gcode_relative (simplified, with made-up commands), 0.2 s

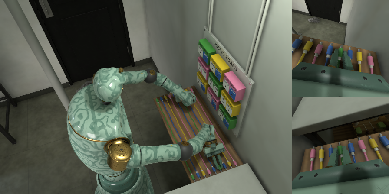R 579 -268 16, 2 -79 -62, -100 -3 0, 14. L 560 320 15, -3 80 -60, 100 3 -1, 14. Camera 156 -826 1423, 9 65 -76, 96 -27 -11

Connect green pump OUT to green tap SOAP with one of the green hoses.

T1 G91 G1 X-0.5 Y1.9 Z10.2 A0.0 B0.0 C0.0 S0.4
T2 G91 G1 X-0.2 Y-1.2 Z10.8 A0.0 B0.0 C0.0 S0.3
